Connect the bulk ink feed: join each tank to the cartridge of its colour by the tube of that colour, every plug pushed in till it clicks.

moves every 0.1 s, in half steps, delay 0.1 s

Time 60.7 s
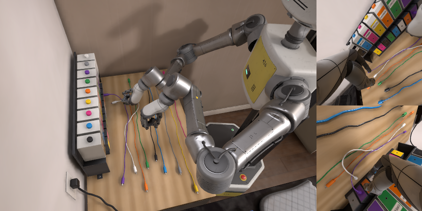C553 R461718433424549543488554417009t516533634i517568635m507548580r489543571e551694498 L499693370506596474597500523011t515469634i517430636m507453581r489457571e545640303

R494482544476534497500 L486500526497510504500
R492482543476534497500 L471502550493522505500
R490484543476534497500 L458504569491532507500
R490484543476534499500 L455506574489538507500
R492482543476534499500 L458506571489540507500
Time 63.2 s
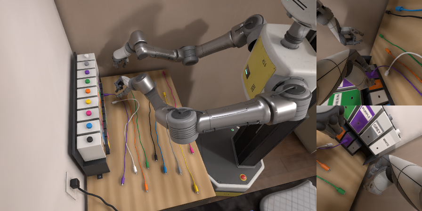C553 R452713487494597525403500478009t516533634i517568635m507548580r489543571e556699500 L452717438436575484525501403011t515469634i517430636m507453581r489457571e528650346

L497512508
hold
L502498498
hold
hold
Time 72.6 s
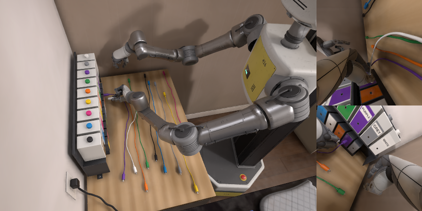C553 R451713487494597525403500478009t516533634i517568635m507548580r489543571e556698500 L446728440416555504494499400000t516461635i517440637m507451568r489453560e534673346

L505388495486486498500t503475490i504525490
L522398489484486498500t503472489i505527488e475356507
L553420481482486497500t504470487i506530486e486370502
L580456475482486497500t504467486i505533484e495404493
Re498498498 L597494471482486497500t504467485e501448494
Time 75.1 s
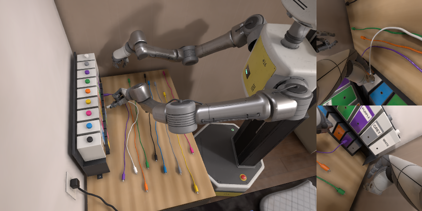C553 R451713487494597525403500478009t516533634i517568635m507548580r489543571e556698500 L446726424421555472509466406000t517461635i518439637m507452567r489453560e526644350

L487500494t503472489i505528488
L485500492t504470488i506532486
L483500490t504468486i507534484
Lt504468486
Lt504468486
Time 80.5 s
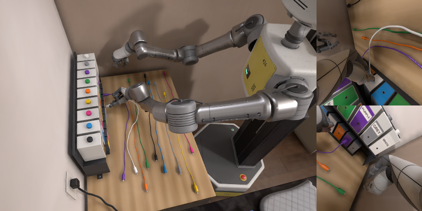C553 R451713487494597525403500478009t516533634i517568635m507548580r489543571e556698500 L445725425421555473508466406000t517461636i517440637m507452567r489453560e526643350

Lt505465485
Lt503471488i505528488
L498498500t503476491i505525490
L496500499t503475490i505526489m500500501
L494500497t503474489i505527488r500501501
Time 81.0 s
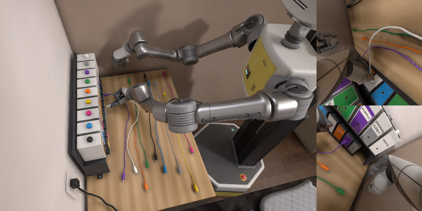C553 R451713487494597525403500478009t516533634i517568635m507548580r489543571e556698500 L446725424421555473508466406000t517458635i517441637m507452567r489453560e526642350

L492500497t503473489i505528488
L490500497t504472488i506530487m500500501
L489500494t504471488i506531486
L487500492t504470487i506532485
Lt504469486i507533484m500500499
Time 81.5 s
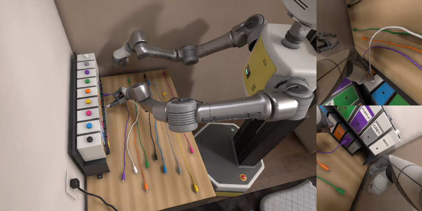C553 R452712487494597525403500478009t516533634i517568635m507548580r489543571e556698500 L446725425421555473508466406000t517457635i517441636m507452569r489454561e526642351

Lt504468486r500499499
Lt504469486
Lt504469486
Lt504469486
L494502497t503476489i505527488m500500502r500501502
L502502502t501492496i502509496m500501506r500503506
L504502503t499507499i500494499m500501511r500501507
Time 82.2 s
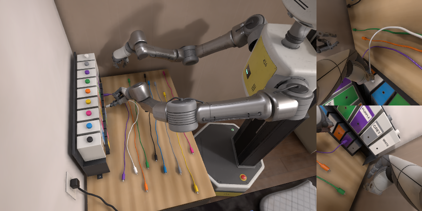C553 R452713487494597525403500478009t516533634i517568635m507548580r489543571e556698500 L446725425421555473508466406000t517457635i517441637m507452568r489453561e526642351

L504500503t499510500i499491499m500502508r500503508
Lt498511500i498491498m500500505r500501505
Li499494499m500500502r500501503
L502500498500494502500t500502500i500499500
L503504496499488504500t500499500i500501501
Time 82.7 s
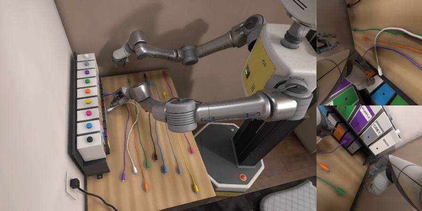C553 R451713487494597525403500478009t516533634i517568635m507548580r489543571e556699500 L446725425421555473508466406009t516467634i516432635m507453579r489457570e526643351

L503506496499482506500
L504506499499482508500
L504504499499488506500
hold
hold
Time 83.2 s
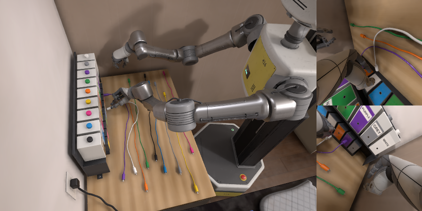C553 R451713487494597525403500478009t516533634i517568635m507548580r489543571e556699500 L446727424422551463521466408009t516467634i517432636m507453580r489457571e526646354

hold
L495508509512490504500t500502500i500498500
L486516516523482509500
L485524518529478512500
L486522514529478512500
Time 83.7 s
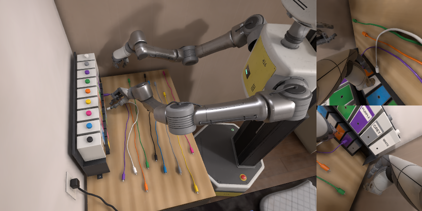C553 R451713487494597525403500478009t516533634i517568635m507548580r489543571e556699500 L444729426424552461530476408011t515469634i517430636m507453580r489457571e527652355

L490526513529480512500
L491528507529480512500
L495532505521486509500
L497530504e515540522
L500518502504498503500e508518517
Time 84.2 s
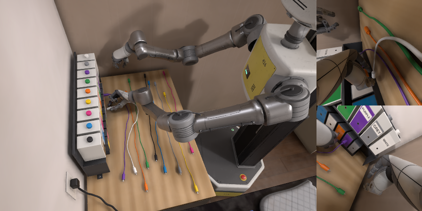C553 R451713487494597525403500478009t516533634i517568635m507548580r489543571e556699500 L442736429426555461546498411011t515469634i517430636m507453580r489457571e532670358

L502506500
hold
hold
L500498498t500499500i500502500
Lt501496500i500505500
L500498498i500505500
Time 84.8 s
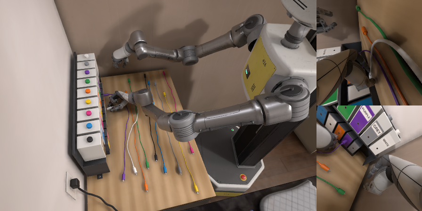C553 R451713487494597525403500478009t516533634i517568635m507548580r489543571e556698500 L441739429426554461546500411011t515469634i517430636m507453580r489457571e533672359

Lt501496501i501506500
Lt501497501i501506500
Lt501496500i501507500
Lt501494500
Lt501489497i502512496m500500499r500500499
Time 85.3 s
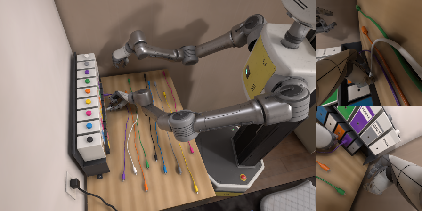C553 R451713487494597525403500478009t516533634i517568635m507548580r489543571e556698500 L441739429426554461546500411003t516464635i517436637m507453580r489457571e533672360

L508498499t502479492i504522490m500500497r500500497
L516498500t503471487i506530485m500500496
L514498502t503474489i505525488r500500497
Lt502483494i503516494m500500497r500500497
Lt501486495i502514495m500500497r500500497
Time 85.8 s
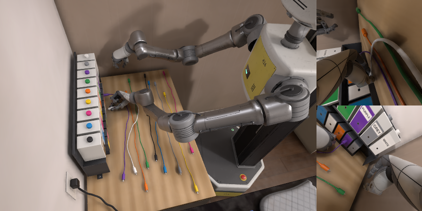C553 R451713487494597525403500478009t516533634i517568635m507548580r489543571e556698500 L443739429426554461546500411000t516462634i517439636m507453576r489457568e533672359

Lt501487495i502513495m500500497r500500497
L504496501t501486495m500500497r500499497
L514492502t501486496m500500497r500499497
L522486503t501486496m500500497
L520476503t501486496m500500497r500499498
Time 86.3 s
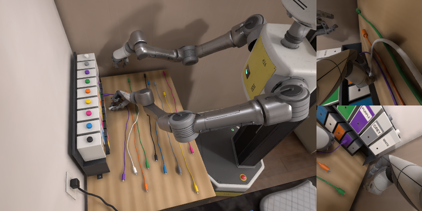C553 R451713487494597525403500478009t516533634i517568635m507548580r489543571e556698500 L444738430426554461546500411001t516463634i517438636m507453572r489456563e533672358

L514464502t501486496m500499497
L508446501494504499500t501486496r500498499
L510432497490508497500t501486496e478438487
L529426496485510494500t501484495i502514495
L557434496481512493500t501484495
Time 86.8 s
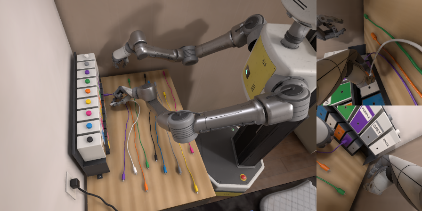C553 R451713487494597525403500478009t516533634i517568635m507548580r489543571e556698500 L447728430425554461544496410002t516463634i517438636m507452568r489454561e530664354

L587456496479516491500t502482494i503517494
L596482495477516491500t502479493i504520492e493450481
L554512488475516490500t502477491i504523490
L495532479477516491500t503474489i504525488
L445538474481514491500t503472488i502528486
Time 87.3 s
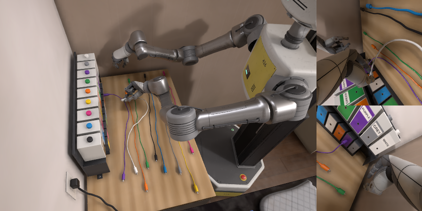C553 R452713487494597525403500478009t516533634i517568635m507548580r489543571e556699500 L464719429423551462531477408001t516462634i521438636m507452568r489453561e527649348

L425530475485510494500t503473488
L428518480490506497500t503472488
L444508484t503472488e499504520
L469502492t503472489
Lt503472488
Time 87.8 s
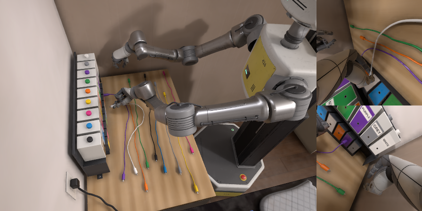C553 R451713487494597525403500478009t516533634i517568635m507548580r489543571e556699500 L449727424423551462522465409001t517462634i517439636m507452568r489453561e527649352

Lt503475490i505524489
Lt502484495i503516494m500499499r500500499
Lt501487496i502513495
L500498498t501487496
L494498499t501486496
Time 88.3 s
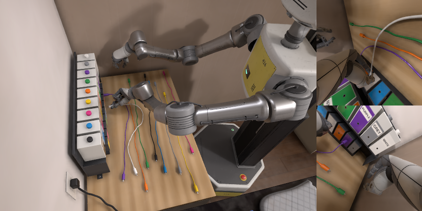C553 R451713487494597525403500478009t516533634i517568635m507548580r489543571e556698500 L446727424423551462522465409002t516463634i517438636m507451567r489453560e527649352

L488498498502500498500t501486496m500500501
L488498498
L492498497
L494498497
L496498497
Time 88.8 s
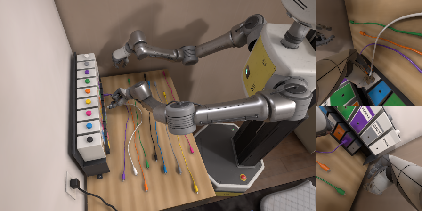C553 R451713487494597525403500478009t516533634i517568635m507548580r489543571e556698500 L444727423423552463522466408002t516463634i517438636m507451568r489454560e527649353

hold
Lt502485495i503514495
Lt502482494i503517494
Lt502479492i503520492
Lt503475490i504524489
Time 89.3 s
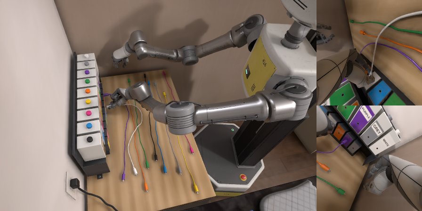C553 R451713487494597525403500478009t516533634i517568635m507548580r489543571e556698500 L443727423423552463522466408002t516462634i518438636m507451568r489454560e527649353

L499496496t503473489i505527488
L495496495t503472488i505528487
L493496493t503472488
L493498493t503473489
L493498493t503473489
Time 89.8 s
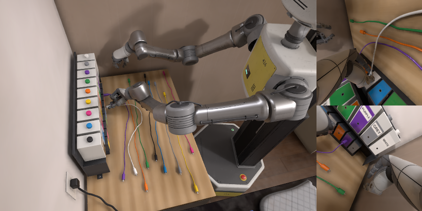C553 R451713487494597525403500478009t516533634i517568635m507548580r489543571e556698500 L443727423423552463522466408001t517461634i519438636m507451568r489454560e527649353

Lt503473489
Lt503473489
Lt504473489
Lt504473489
Lt504470486i504531484
L493496493t505467484i506534481
L489496490t505466484i506535481
L486496488t505466484
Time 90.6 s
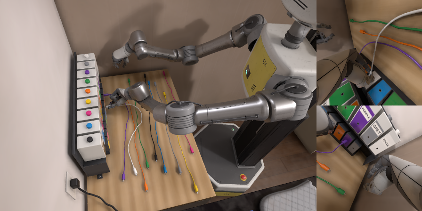C553 R451713487494597525403500478009t516533634i517568635m507548580r489543571e556698500 L442727423423552463521466408000t517461634i517438636m507451568r489454560e527649353

L482496483t505466484
L482496483t505466483
L480496481t505466483
L484496484t504466483
Lt504466484
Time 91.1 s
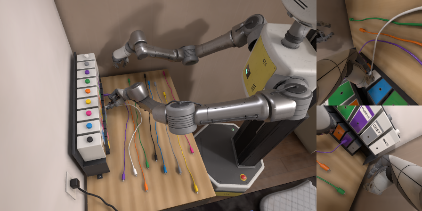C553 R451713487494597525403500478009t516533634i517568635m507548580r489543571e556698500 L441727422423552464520466408000t517461634i517438636m507451568r489454560e527649353

Lt504466484
Lt504466484
Lt504466484
L492496489t504466484
L497496492t504466484
L503496496t504466484
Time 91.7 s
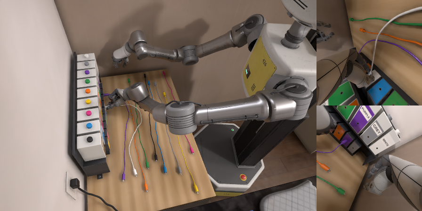C553 R451713487494597525403500478009t516533634i517568635m507548580r489543571e556698500 L441727422423552464521466408000t517461634i517438636m507451568r489454560e527649353

L506496499t504466484
L506496499t504466483
Lt504466483
L507496497t504466483
Lt504466483
Rt500499500i500501500 Lt503472488i506529486
Rt500498500i500502500 L504496499t501489496i502512496
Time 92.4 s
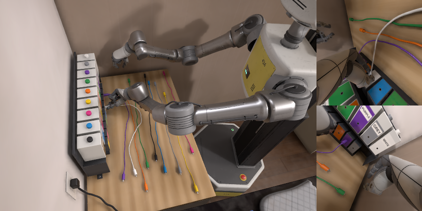C553 R451713487494597525403500478009t516533634i517568635m507548580r489543571e556698500 L441727422423552463521466408001t517461634i517438636m507451568r489454560e527649353

Rm500499500 Lt500501500i500499500
hold
hold
L512492504t500501500i500500499
L525486510t500502499i500499499
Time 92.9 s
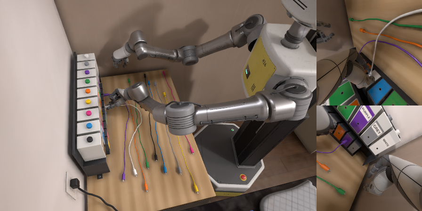C553 R451713487494597525403500478011t515531634i517570635m507547581r489543571e556698500 L442727422423552463522466408004t516463634i517435636m507451568r489454560e527649353

L542478516502498500500t499506499i499495499m500500502r500501503e495482503
L554470518502492498500t499506500m500502507r500503506e495476503
L564454507507484497500t499504501m499501505r500502508e497464490
L566436489509476495500m499501507r500502507e499456476
L560424464511470493500m499501506r500500505e501448464
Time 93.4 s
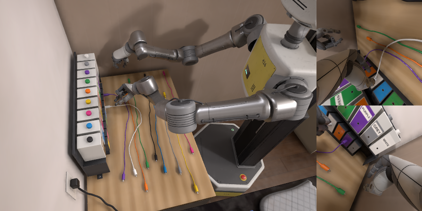C553 R451713487494597525403500478011t515531634i517570635m507547581r489543571e556699500 L454719425426554459528469409012t515469634i516430635m507452574r489456567e526644351

R505498495 L550420447513466494500r500500503
R512506471510500503500 L540422433515464492500
R518514444521500505500 L533422428515462492500m500499502
R525520421531498507500 L531426422513462492500
R529520413535498507500 L532428418513462492500e520450444
